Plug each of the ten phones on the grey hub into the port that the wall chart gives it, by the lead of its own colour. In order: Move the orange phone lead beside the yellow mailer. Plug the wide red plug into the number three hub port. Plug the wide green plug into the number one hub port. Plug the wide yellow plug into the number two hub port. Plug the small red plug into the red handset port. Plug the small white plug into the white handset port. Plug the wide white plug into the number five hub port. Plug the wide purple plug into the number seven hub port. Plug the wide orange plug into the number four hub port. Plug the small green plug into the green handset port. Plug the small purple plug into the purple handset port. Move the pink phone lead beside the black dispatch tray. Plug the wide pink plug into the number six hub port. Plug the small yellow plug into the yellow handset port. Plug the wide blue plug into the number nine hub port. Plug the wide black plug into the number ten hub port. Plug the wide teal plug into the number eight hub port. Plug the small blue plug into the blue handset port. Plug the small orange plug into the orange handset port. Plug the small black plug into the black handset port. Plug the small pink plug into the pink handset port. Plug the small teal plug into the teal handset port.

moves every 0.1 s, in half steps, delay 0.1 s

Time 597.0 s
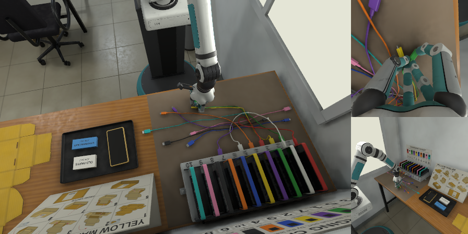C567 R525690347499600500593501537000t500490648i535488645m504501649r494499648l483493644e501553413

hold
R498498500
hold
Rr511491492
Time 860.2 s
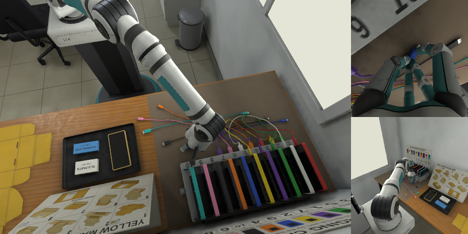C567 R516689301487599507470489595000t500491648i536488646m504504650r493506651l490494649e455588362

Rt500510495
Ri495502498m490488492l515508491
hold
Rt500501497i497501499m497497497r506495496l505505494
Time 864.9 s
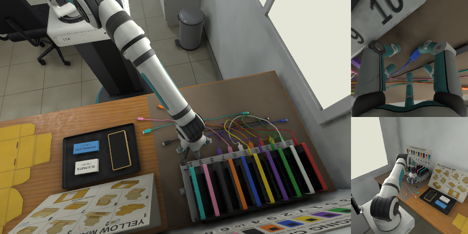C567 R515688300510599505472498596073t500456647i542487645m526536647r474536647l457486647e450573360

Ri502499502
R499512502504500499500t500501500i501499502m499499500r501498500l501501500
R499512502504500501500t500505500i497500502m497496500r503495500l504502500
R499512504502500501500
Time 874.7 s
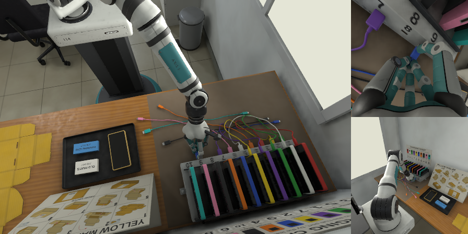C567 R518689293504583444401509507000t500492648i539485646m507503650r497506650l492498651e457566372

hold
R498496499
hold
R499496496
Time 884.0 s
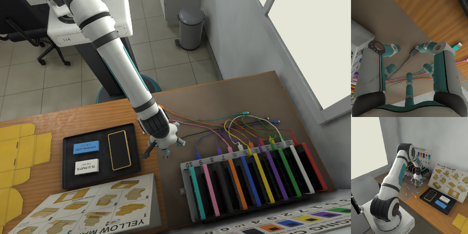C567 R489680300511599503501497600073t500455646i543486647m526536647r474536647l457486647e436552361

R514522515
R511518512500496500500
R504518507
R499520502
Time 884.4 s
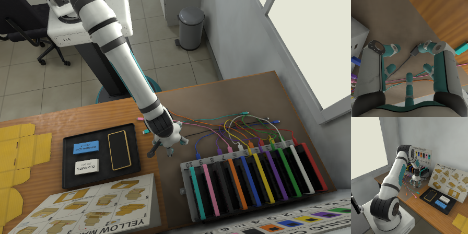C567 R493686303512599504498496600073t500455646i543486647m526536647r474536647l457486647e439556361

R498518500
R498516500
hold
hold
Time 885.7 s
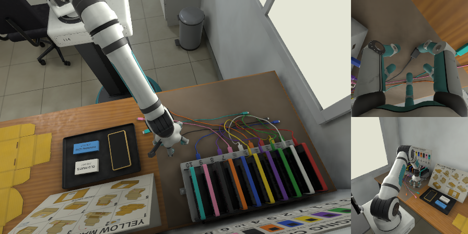C567 R493686303512599504498496600073t500455646i543486647m526536647r474536647l457486647e439556361

hold
R498498500
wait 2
R499502502500496498500
R499506504500492498500
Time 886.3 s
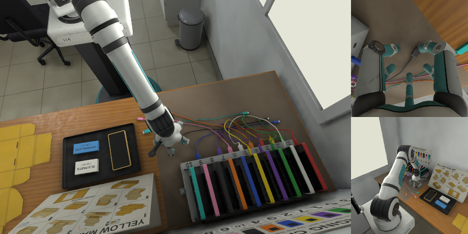C567 R493686303512599504498496600073t500455646i543486647m526536647r474536647l457486647e439556361

R497508505500490500500
R497508505500488500500
R499508504500488500500
R499506504500490500500
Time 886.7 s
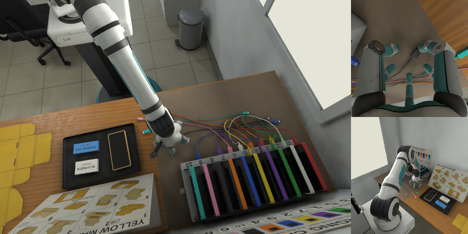C567 R493688304512599505490496599073t500455646i543486647m526536647r474536647l457486647e440557360

R499506506500490500500
R498506507500490500500
R497506505500494500500
hold
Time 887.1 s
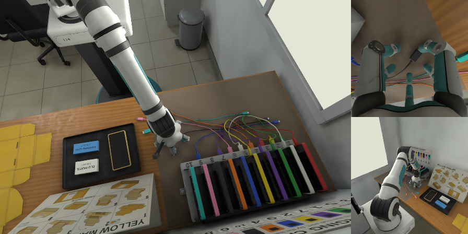C567 R493689304511599506482496598073t500455646i543486646m526536647r474536647l457486647e440558360

hold
R499492502
R499482504
R502484508
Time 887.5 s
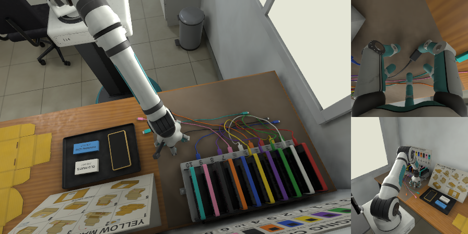C567 R493688304510599506482496598073t500455646i543486646m526536647r474536647l457486647e440558361

R504490509
R503500505
R500508502
R498512500
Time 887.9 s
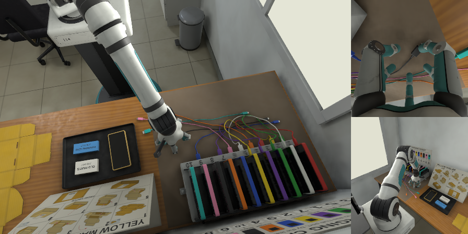C567 R494688305511599506482496598073t500455646i543486646m526536647r474536647l457486647e440557361

R497510503
R499510504
hold
R499508504i500499502
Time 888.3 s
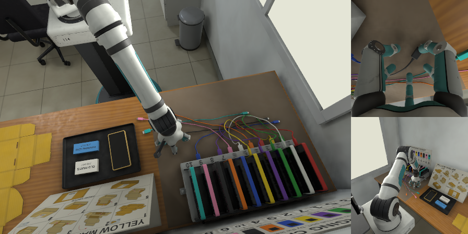C567 R494688305510599505482497598073t500455646i543487645m526536647r474536647l457486647e441558361

hold
Ri500498502
hold
Rt500501500i500499502m498498500r501499500l502500500
R499510504501498498500t500505500i497500501m496495500r503496500l505501500
R499510506500498500500
R499510506499498502500t500505500i496500501m496495500r503496500l505502500
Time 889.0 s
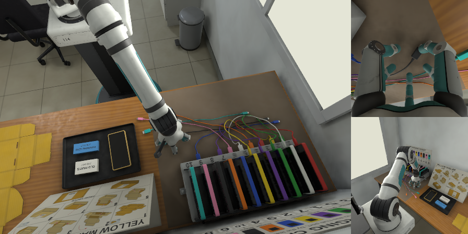C567 R494688305509599505482497598070t500457646i542488646m525534647r474535647l459487647e441558361

R499512506499496504500t500505500m496495500r503496500l505502500
R499512506499496502500t500505500m496495500r503496500l505502500
R499510506499498502500t500504500m496495500r503496500l505502500
R499512506499498502500t500504500m496495499r503496500l505502500
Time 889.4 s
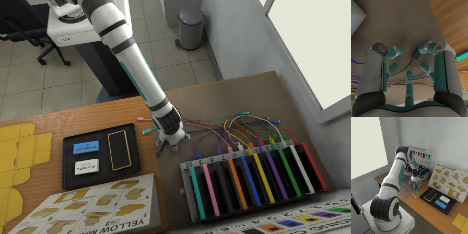C567 R494689305505600502480499598055t500464646i542488646m520528647r478529647l466489647e443558362

R499512506499496502500t500504500i496500501m496495499r503496500l505501500
R499512506499496502500t500504500m497495500r503496500l505501500
R499512506499498502500t500504500m497496500r503496500l505501500
R499512506499498502500t500504500m497496500r503496500l505502500
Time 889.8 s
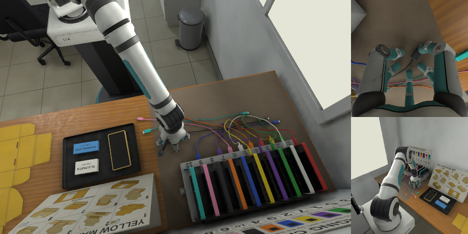C567 R494689305500600499478501597044t500469646i541488646m516522647r482525647l471490647e444559363

R499512506499498502500t500504500m497496500r503496500l505502500
R498512507499496502500t500504500m497496500r503496500l505502500
R498512507500496502500t500504500i500499501m497496500r503496500l505502500
Rt500504500m497496500r503496500l505502500
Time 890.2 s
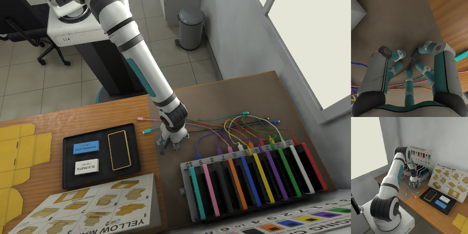C567 R494690306497600497476502597035t500473646i541488646m513518647r484521647l476492647e445559364

R499510504502500500500t500504500m497496500r503496500l505502500
Rt500504500i501499501m497496500r503496500l506502500
Rt500504500m497495500r503496500l506502500
Rt500504500m497495500r503495500l506502500
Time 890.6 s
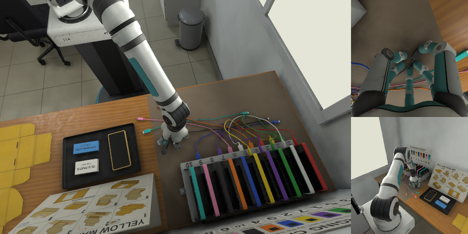C567 R494690306495600496475502597023t500478646i543487646m510513647r488516647l482494647e446560364

Rt500504500i501498501m497495499r503495499l506502499
Rt500504500m496495499r504495499l506502499
Rt500504500m496495499r504496499l506502499
Rt500504500m497496500r503496500l505501500
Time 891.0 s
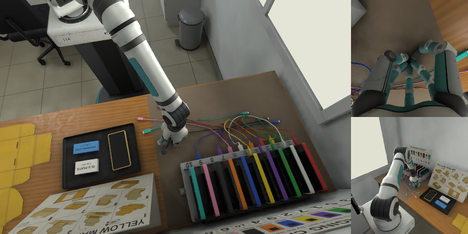C567 R494690306495600496475502597013t500483646i543487645m507509647r491512646l488496647e446560364

Rt500504500i502498501m496495502r503496500l505502500
Rt500505500m498498501r503495500l506502502
Rt500505500m499501498r504494500l507503501
Rt500506500i501500501r505492501l508503499
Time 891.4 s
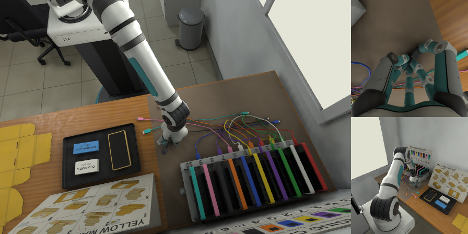C567 R495690306496600497475502597006t500487647i545485646m506505649r493510649l493497649e446560364

Rt500507499r506491499l504501499
Rt500508499i500500501r505491498l502501499
R493514504t500510497r502496497
R493512504t500512497
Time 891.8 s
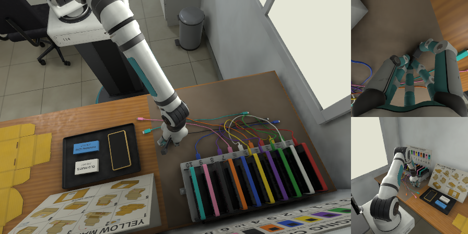C567 R495689306496600497475502597005t500488650i546485647m508507647r495507651l493497651e445559364

R493512504t500512496i497501499m496498498r505493496l506503497
R493510504t500512494i492503498m493493496r508487494l513504494
Rt500515491i486504497m491489493r512482490l519505490
R493508504t500516490i487504497m490489492r513481488l520506489
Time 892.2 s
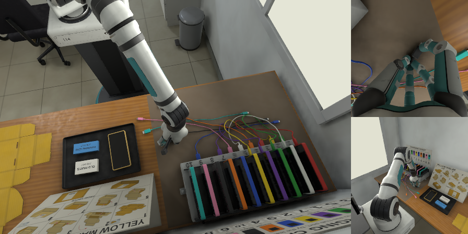C567 R495689306497600497475502597003t500491650i544486646m506506647r495508651l492498651e445559364

R493498506498500507500
R493486506495500512500l520506489
R497474505493500512500
R499468502490500511500t500512494i493503498m494496496r509483491l515503492
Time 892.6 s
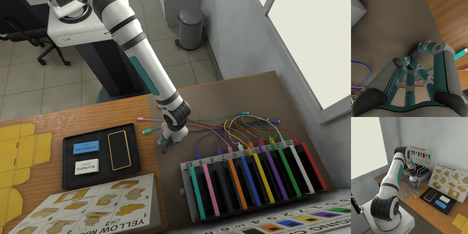C567 R494688306492600496475502597000t500492649i541486646m505503645r497509651l493499650e446559365

R500470502491500513500
R500472502493500512500
R500482502
hold
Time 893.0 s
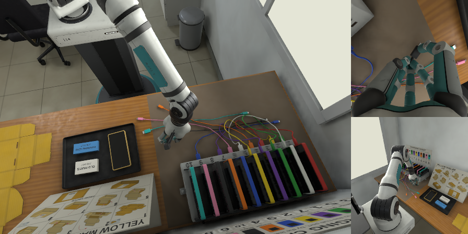C567 R494682306484598490475506597000t500492649i541486646m505503645r497510652l493500650e447556368

hold
hold
hold
R500500498495488503500
R503502495489476507500
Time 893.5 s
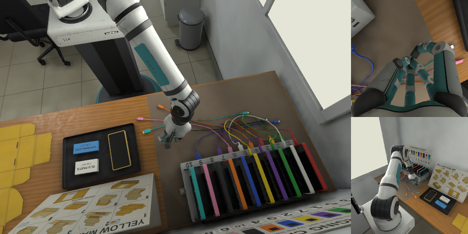C567 R495682306482598487471507596000t500492649i541486646m505503645r497510652l493500650e448556369

R506502492488470509500
R506502490486466510500
R506502490486464512500
R506502490488464511500
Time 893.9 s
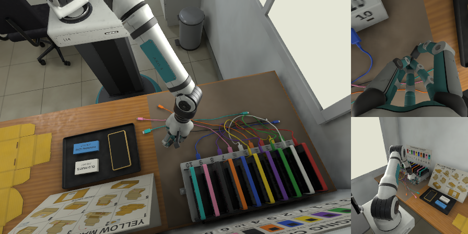C567 R496683304480595475451512586000t500492649i541486646m505503645r497510652l493500650e450556371

R508504490488464511500
R508504492488466511500
R509504494488466511500
R506504492489464513500
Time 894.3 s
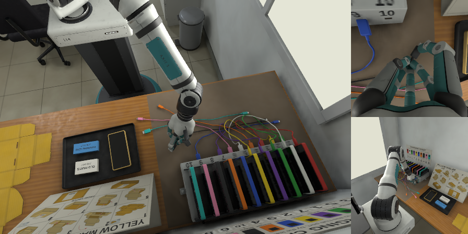C567 R498684301480590461427513567000t500492649i541486646m505503645r497510652l493500650e453558373

R508506492491464513500
R509506494491464513500
R507506494491464513500
R509506494491466513500
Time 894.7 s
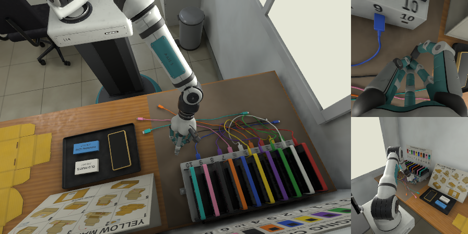C567 R501685299483586451412509546000t500492649i541486646m505503645r497510652l493500650e454559374

R508508492493466512500
R509508494493464512500
R507506494493466512500
R509506494493468512500
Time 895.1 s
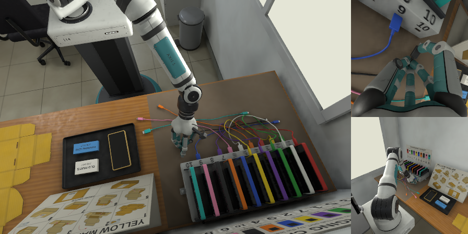C567 R503688296490581442402501518000t500492649i541486646m505503645r497510652l493500650e455560374

R508504492496478507500
R507504494497488503500
R503502497
hold
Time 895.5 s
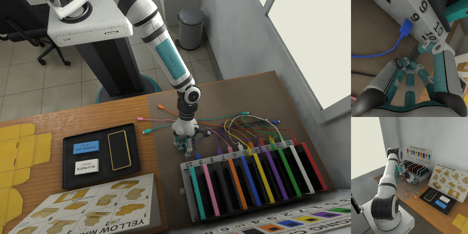C567 R505689295494579439400497507000t500492649i541486646m505503645r497510652l493500650e456562374

hold
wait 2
R499498494
R500498490498498499500
R499498488497498497500
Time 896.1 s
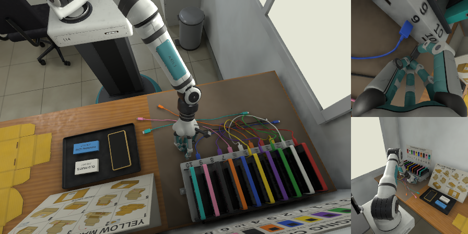C567 R505689294494579439400498507000t500492649i541486646m505503645r497510652l493500650e456562373

R499496488497498497500
R500496490
R499498494
R499498494
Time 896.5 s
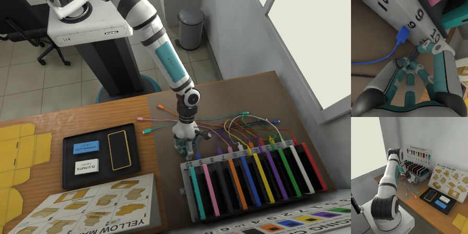C567 R506689291496578437400499505000t500492649i541486646m505503645r497510652l493500650e455563372

R499498494
R501498494
R500496492t500513493i492503498m493494495r510481490l517503491
Rt500514492i491503498m492493494r510480489l518504490
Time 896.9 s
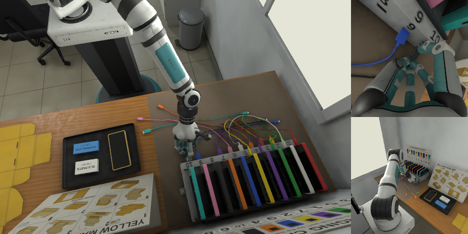C567 R506689290496578437400499505000t500492649i540487646m505503645r497510652l493500650e455564372

Ri491503498r511479488l520504490
hold
hold
hold
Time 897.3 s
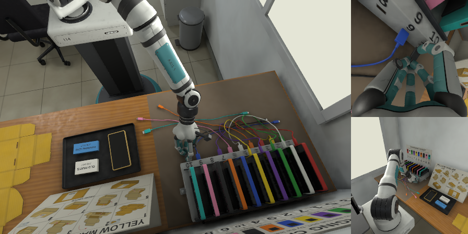C567 R506689290496578437400499505000t500493649i539487645m505501645r499510651l494501650e455564372

hold
Rm492495494
R498498500
R497498505
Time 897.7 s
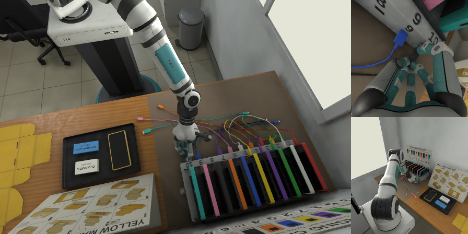C567 R506689289496578437400499505000t500492649i538487645m505501644r500510651l494501650e455564371

R498500507t500514492
R498500507
R497502505t500512494i495502499m493497497r506481491l515502493
R498500499t500509495i499501500m495500499r504485494l511501495
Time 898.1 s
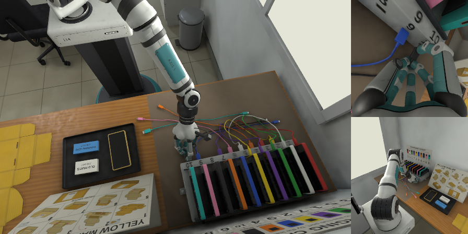C567 R506689290496578437400499505000t500492649i538487646m506501644r500510651l494501650e456564372

R499498496
R499498494t500511494i497502499m494499498r505484493l513501494
R501498494m494498497r505483492
hold
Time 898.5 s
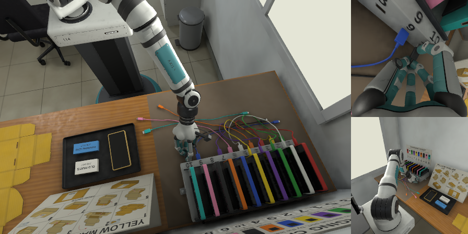C567 R506689290496578437400499505000t500492649i538487646m505501644r499510651l494501650e455564372

Rt500512494i496502499m494497497r506482491l515502493
Rt500513493i495502499m493496496r507481490l516502492
Rt500514492i494502498m492495495r508479489l518502491
R498498500i493503498r509478489l519503490
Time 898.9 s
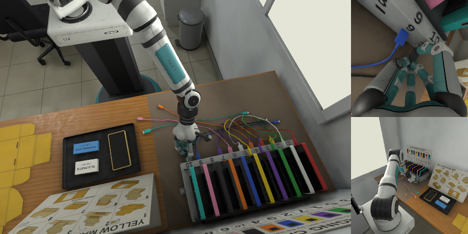C567 R506689290496578437400499506000t500492649i538487646m505501644r499510651l494501650e456564372

Rt500514492
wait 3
R498496500
R499496502
R497494503
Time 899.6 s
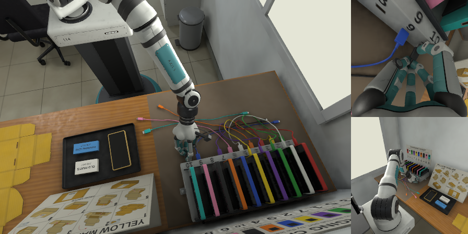C567 R506689290496578437400499505000t500492649i538487646m505500644r500510651l494501650e455564372

R496492501t500513493i494502498m492496496r507481490l516502492
R498494499t500512494i496502499m493498497r506482492l514502493
R499496496l515502493
R499496496t500513493i495502498m493497496r506482491
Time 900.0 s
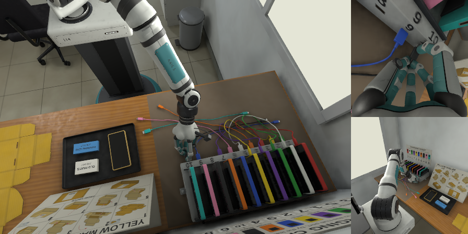C567 R506689290496578437400499505000t500492649i538487646m506500644r500510651l494501650e455563372

R501496494t500514492i494503498m492496495r507480490l517502491
Rt500515492i493503498m492495495r509479489l519503490
hold
hold
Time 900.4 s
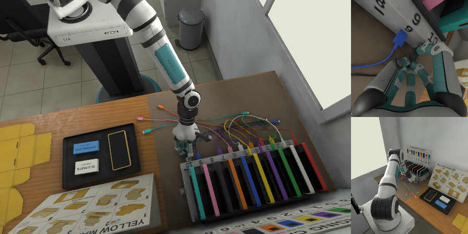C567 R506688289496578438400499506000t500492649i537487646m505501644r499510651l494501650e455564371

R498496500
R499496502l519503490
R499496502
R496496501m491495494r508478488
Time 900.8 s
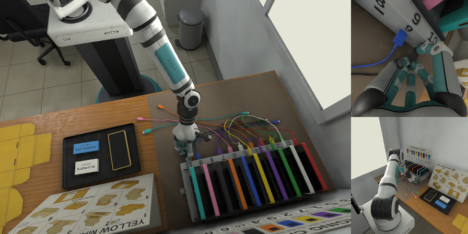C567 R506688289496578437400499506000t500492649i538487646m505500644r500510651l494501650e455563372

R498498499
R497498497t500514492i494503498m492496496r507480490l517502491
R499496496i493503498m492495495r508479489l518503490
R499498494t500515492m491495495l519503490
